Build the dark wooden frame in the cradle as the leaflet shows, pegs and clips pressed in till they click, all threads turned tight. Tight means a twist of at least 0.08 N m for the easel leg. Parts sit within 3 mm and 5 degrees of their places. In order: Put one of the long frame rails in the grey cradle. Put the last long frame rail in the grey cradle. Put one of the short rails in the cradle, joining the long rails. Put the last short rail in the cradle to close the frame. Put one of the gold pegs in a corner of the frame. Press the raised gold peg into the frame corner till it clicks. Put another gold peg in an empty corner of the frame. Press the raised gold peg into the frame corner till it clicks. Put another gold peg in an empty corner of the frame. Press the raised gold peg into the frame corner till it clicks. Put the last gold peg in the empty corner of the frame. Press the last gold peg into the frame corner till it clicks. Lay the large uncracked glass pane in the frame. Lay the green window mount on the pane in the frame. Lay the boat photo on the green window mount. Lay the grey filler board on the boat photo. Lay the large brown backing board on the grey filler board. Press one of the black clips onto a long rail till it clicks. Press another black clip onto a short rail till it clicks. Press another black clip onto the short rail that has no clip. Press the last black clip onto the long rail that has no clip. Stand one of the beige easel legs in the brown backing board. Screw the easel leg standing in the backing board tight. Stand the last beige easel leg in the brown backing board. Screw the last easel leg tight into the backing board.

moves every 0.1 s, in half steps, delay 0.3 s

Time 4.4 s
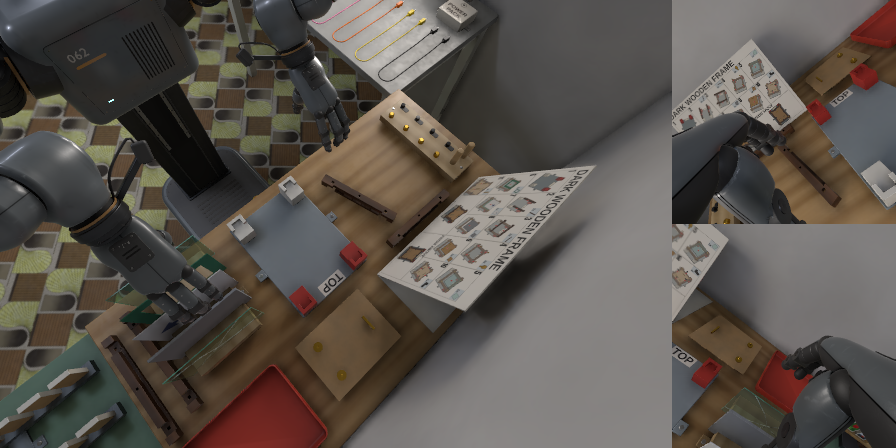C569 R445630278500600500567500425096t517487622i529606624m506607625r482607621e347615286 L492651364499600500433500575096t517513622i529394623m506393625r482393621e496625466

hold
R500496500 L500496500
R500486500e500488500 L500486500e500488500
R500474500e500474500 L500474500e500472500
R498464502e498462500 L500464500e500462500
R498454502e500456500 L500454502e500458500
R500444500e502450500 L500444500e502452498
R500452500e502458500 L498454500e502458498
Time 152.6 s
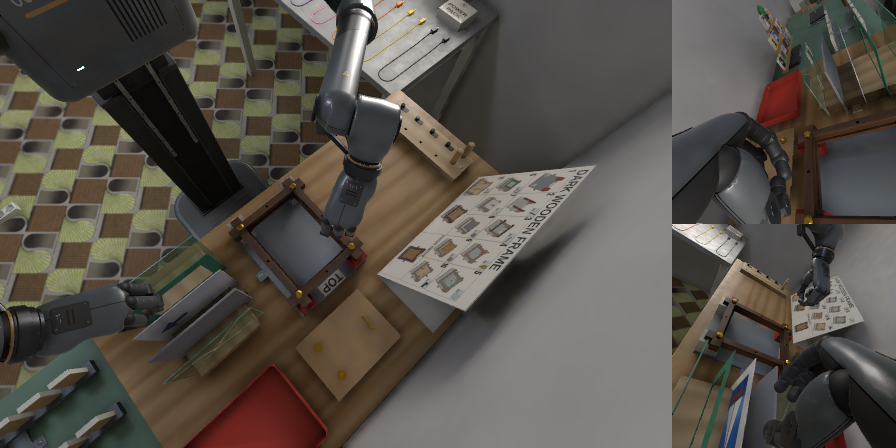C569 R421641265500600500592500538031t517523623i526570625m506570624r487540567e322610291 L506654312499600500534501594000t514458606i524449608m506456569r487459562e512614420

L554482588t502499500
L554480588502498500500
L556480590500498500500
L556480590500498500500t502499500
L550482584502498500500
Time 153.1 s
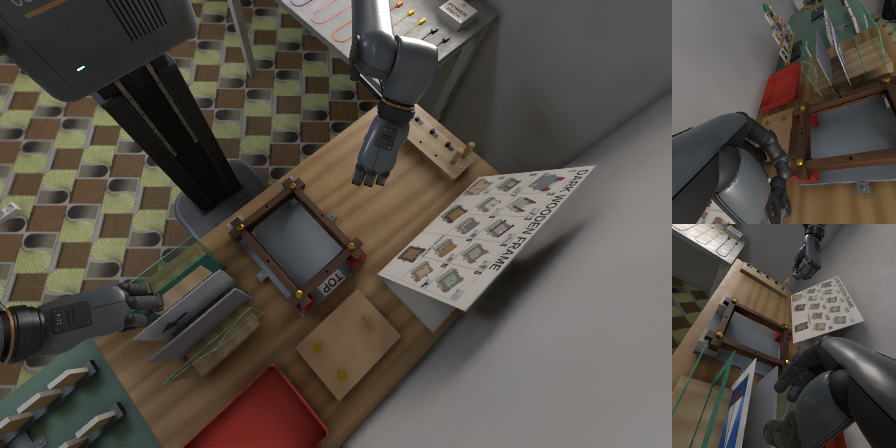C569 R421641265500600500592500538031t517523623i526570625m506570624r487540567e322609291 L520649336498600501532500595000t514459606i524450608m506456569r487459562e511603442

L544484574
L536488558502498502500
L526492542
L516496526502498500500
L506498510
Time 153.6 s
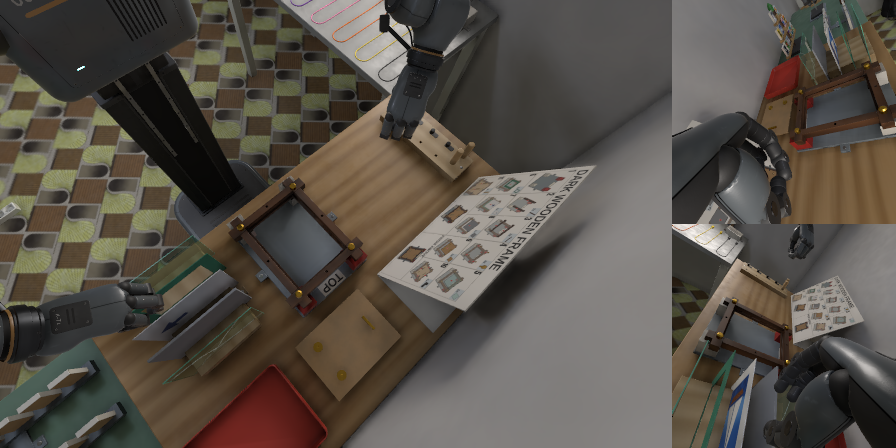C569 R421641265500600500592500538031t517523623i526570625m506570624r487540567e322610291 L533644358498600501530500595000t514458606i524449609m506456569r487459562e506590458

hold
hold
hold
B495500500
B482500501
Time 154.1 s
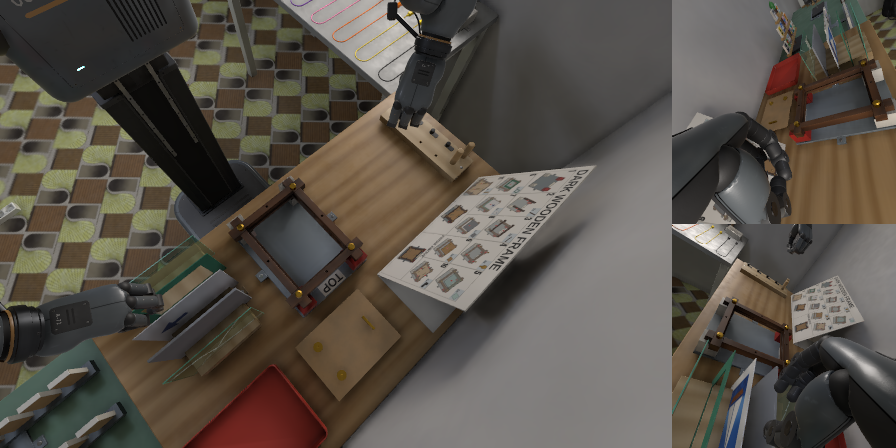C569 R421641265500600500592500538031t517523623i526570625m506570624r487540567e322609291 L536643363498600501529499596000t514458606i524449609m506456569r487459562e504587461

B466500501
B454500501
B450500501
B452500501
B461500501
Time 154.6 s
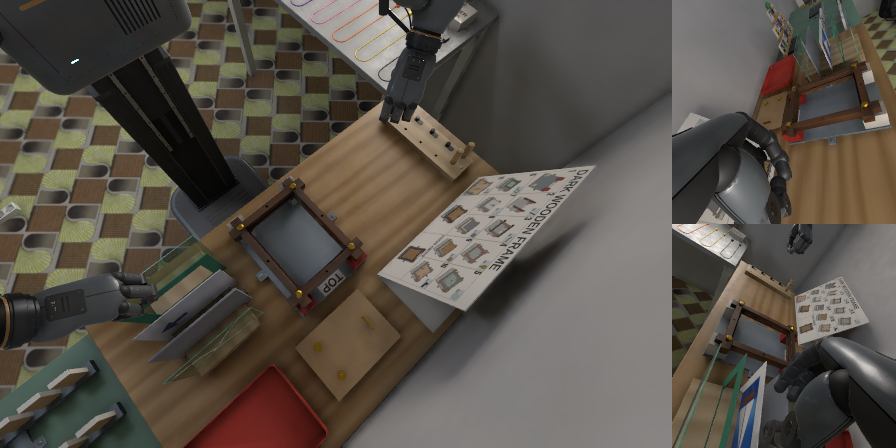C569 R416642272499600501592500538031t517523623i526570625m506570624r487540567e317609296 L531644369498600502529499596000t514458606i524449609m506456569r487459562e499587467

B475500500
hold
hold
L506504494
hold
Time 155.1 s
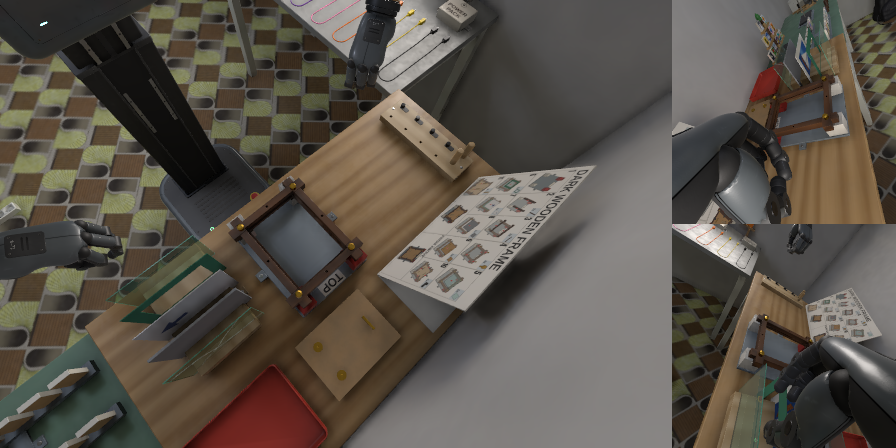C569 R400640289500600500592500539031t517523623i526570625m506570624r487540567e302609313 L515642387498600501529499596000t514458606i524449609m506456569r487459562e483587484

hold
R498500508500512500500t500501500i500499500
R502508506500526500500t500503500r500500499
R510518500500542500500t501511498i500495499m500496499r500500498
R516524496500554500500t500501500i500499500m500500501r500500499
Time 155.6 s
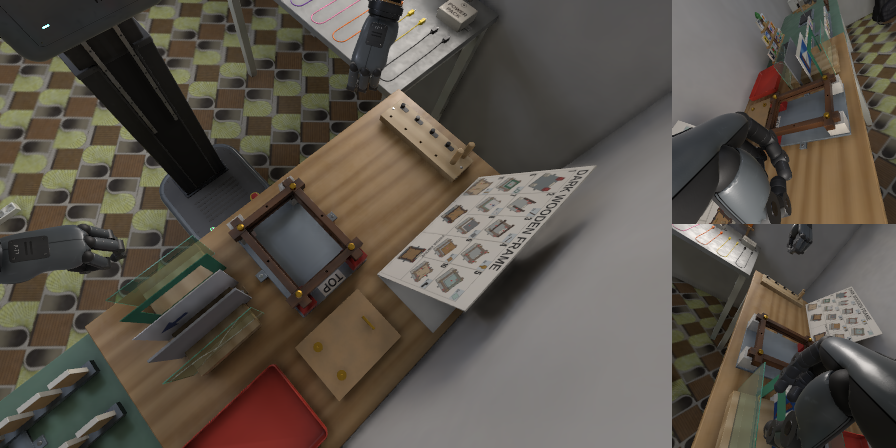C569 R401641288500600500593500538031t517523623i526570625m506570624r487540567e302609313 L516643386498600502529499596000t514458606i524449609m506456569r487459562e484587483

R520524492500558500500t501509498i500495499m500496499r500500499
R522524490500560500500t499496501i500501501m500500501r500500501
R526524488498560500500m500499500 Li500500499
R526526488498560500500e524544510
R522526496500560500500e528552516
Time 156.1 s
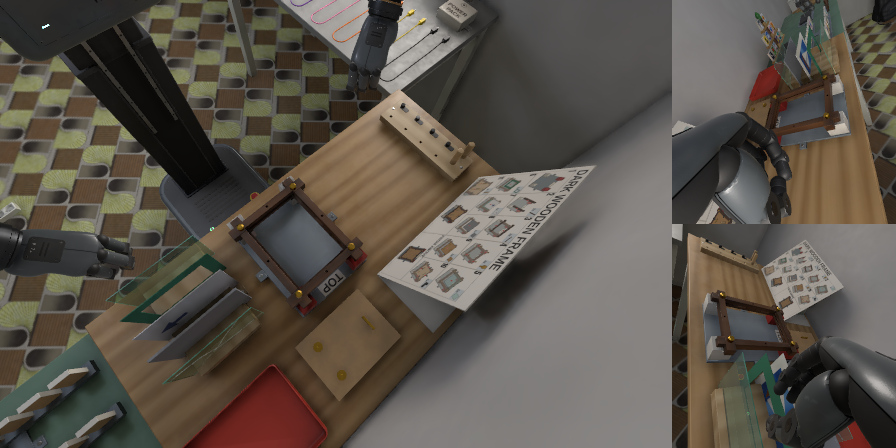C569 R405646287500600500600500493020t517531622i525566624m506568624r487540566e298611317 L516643386498600502529499596000t514458606i524449609m506456569r487459562e484587483

R514526508500558500500
R506526518500554500500t500499500
R500528522500548500500
R498534516498530502500
R498536508498512502500
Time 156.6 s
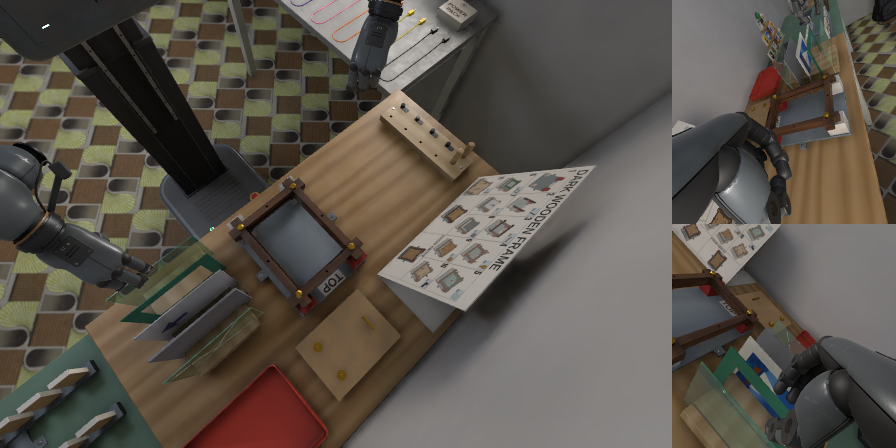C569 R410653286500600500581500441026t517526624i525568625m506568624r487540567e304622320 L516643385498600502529499596000t515458606i524449608m506456569r487459562e484587483

R500524502
hold
hold
hold
hold
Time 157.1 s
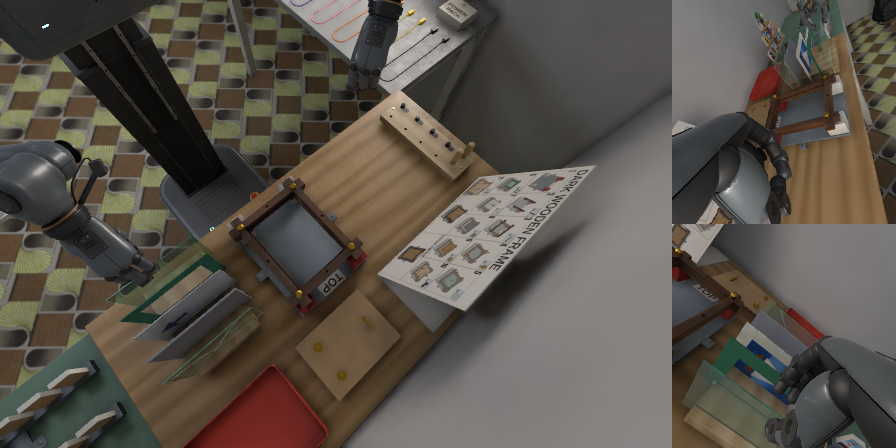C569 R410660289499600500568500427026t516525623i525568625m506568624r487540567e306629325 L516643386498600502529499596000t515458606i524449608m506456569r487459562e484587483

R502514496t500503500i500496499m500498500
R502530496t500505500i499494499m500495500
R504534496500500498500
R502532498t500504500i500496500m500495500
R502524498t500504500i500497500m500495500
R500518500t500504500i500497500m500495500
R500510500t500504500i500496500m500495500
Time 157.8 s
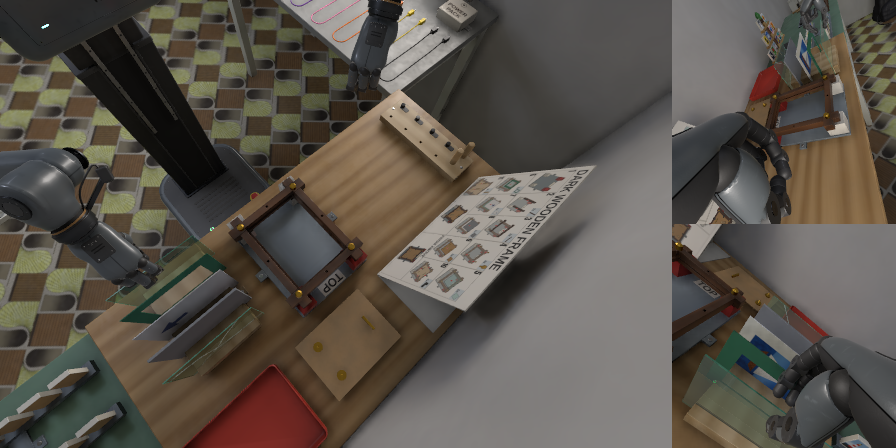C569 R411665289500600500569500427018t517529624i525563624m506564624r487540567e307630327 L516643385498600502529499596000t515458606i524449608m506456569r487459562e484587483

R500506500t500504500i500496500m500495500
Rt500504500i500496500m500495500
Rt500504500i500496500m500495500
Rt500504500i500496500m500496500
Ri500496500m500499500
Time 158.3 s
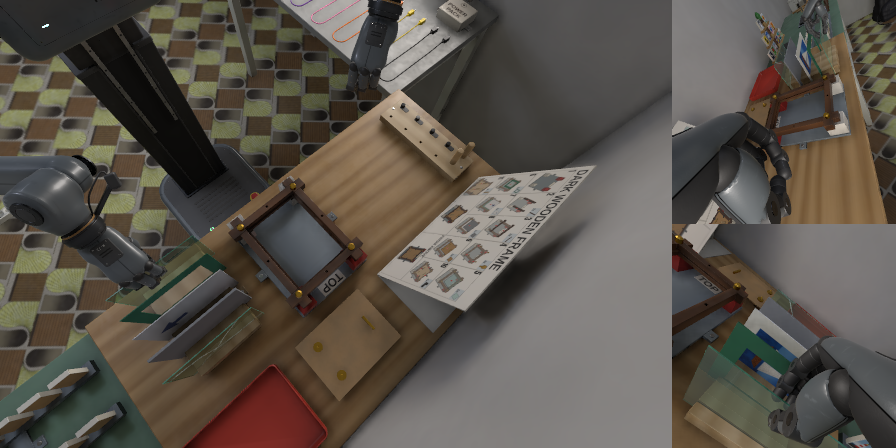C569 R411670288500600500569500427006t517535624i524558624m506557625r487540567e307631328 L516643386498600502529499596000t515458606i524449608m506456569r487459562e484587483

Rt501505498i500499499m500497498
Rt502515494i500495497m500493496r500500497
R498496500t503524489i499491495m500488493
R498474500t503524489i499489495m500488493r500500497
R500448500r500500497
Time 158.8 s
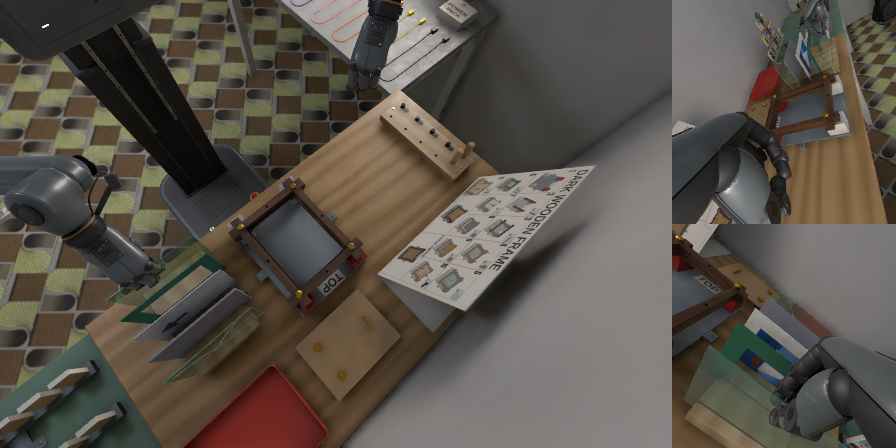C569 R411670288500600499569500427000t517538624i524554625m506553625r487540567e307631328 L516643386498600502529499596000t515458606i524449608m506456569r487459562e484587483

R500418502r500500497
R502398502r500500497
R510394510502504502500r500500497e528482456
R524402522504512502500e552490448
R548434544508526504500t503522490r500501497
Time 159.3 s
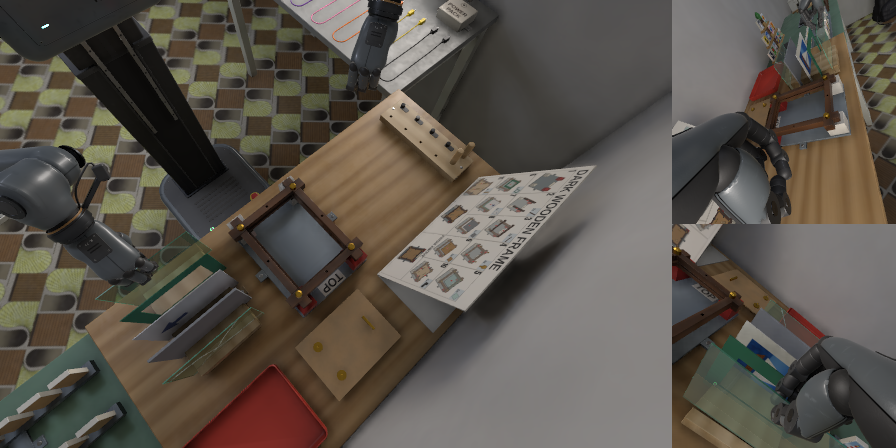C569 R411659288500600499568499427000t516540623i524554624m506553624r487540562e307629325 L516643385498600502529499596000t515458606i524449608m506456569r487459562e484587483

R570470564510538508500
R584488570512546508500
R590494572514548506500r500501499e642490462
R586498562514546506500e612418424
R574498544512546506500e594378414
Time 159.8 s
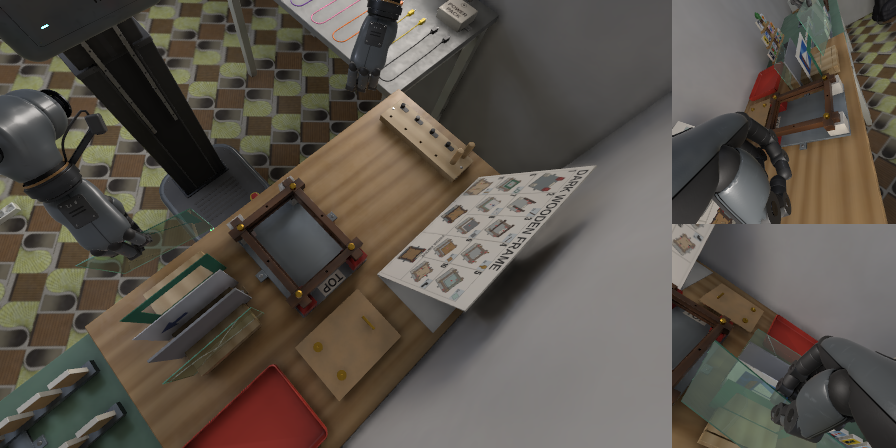C569 R420639297498600505554505416000t516541623i524554624m506553624r487541558e326629313 L516643385498600502529499596000t515458606i524449608m506456569r487459562e484587483

R574498526514550502500e598388444
R592498516516556500500e608418478
R604498506518556498500e610436502
R608498492516554498500e598438512
R606500476514550496500e588434518 Li500501499
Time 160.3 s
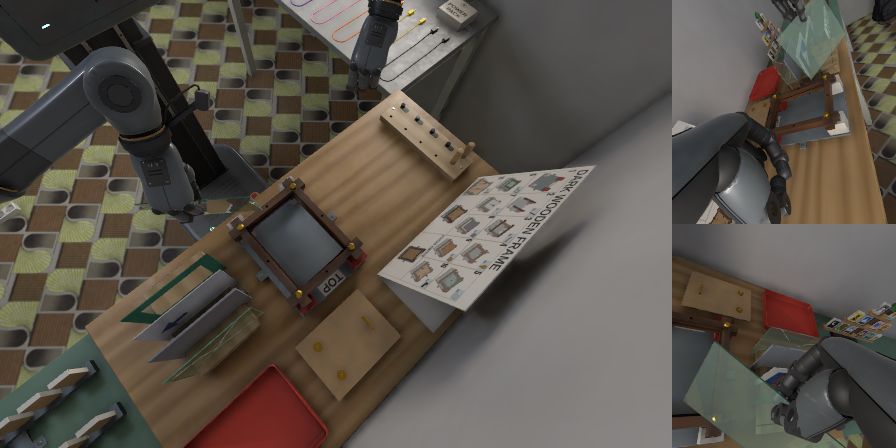C569 R443639312498598517511518402000t516541623i524554624m506553624r487542557e359611298 L516643386498600502529499596000t515458606i524449608m506456569r487459562e484587483

R600504464514548492500e582434524
R582518464512540492500e566454528
R560542472508528492500e548490530
R534554484504516494500e526512522
R514550492e508520512
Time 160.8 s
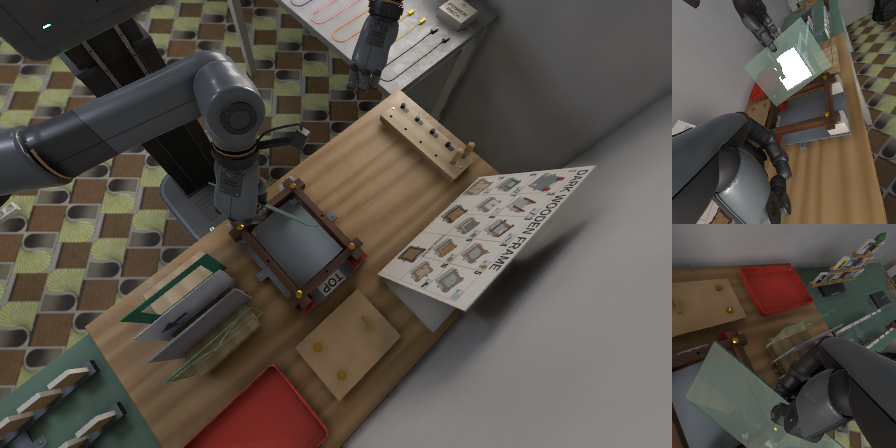C569 R472640309511595529464531412000t516541623i524554624m506553624r487542557e386593302 L516643386498600502529499596000t515458606i524449608m506456569r487459562e484587483

R500534496500502498500
hold
hold
hold
hold
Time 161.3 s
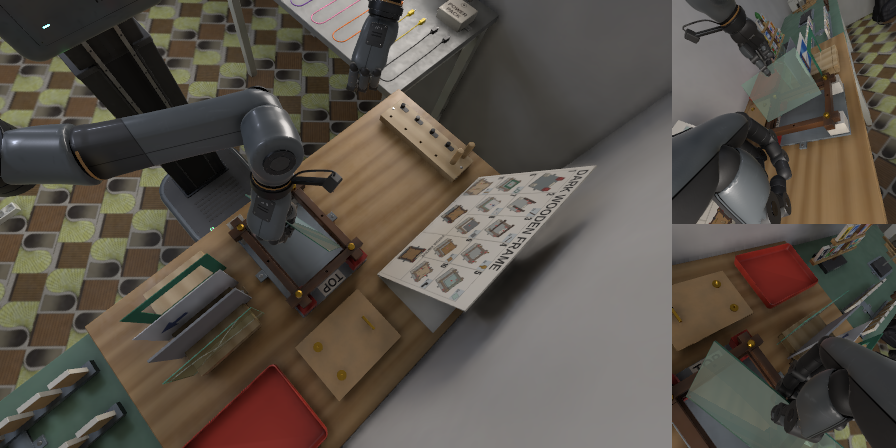C569 R481651306518593531452536420000t516541623i524554624m506553624r487542557e393594308 L516643386498600502529499596000t515458606i524449608m506456569r487459562e484587483

R502514494502496496500
R502528490504492492500
R500534490504492492500
R502530496
R504520508502508498500
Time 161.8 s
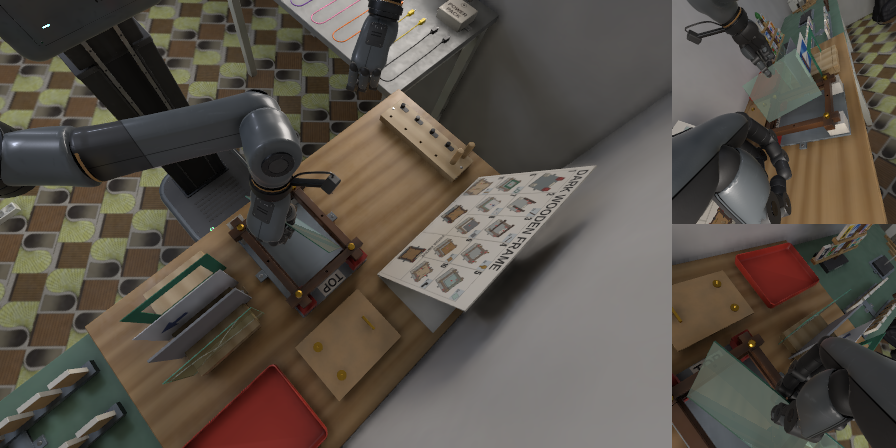C569 R481652305519593531454537419000t516541623i524554624m506553624r487542557e393594307 L516643386498600501529499596000t515458606i524449608m506456569r487459562e484587483

R506508520500518498500
R508500526500522498500
R506498526500522500500
R506498526500524500500
R506500524500522500500
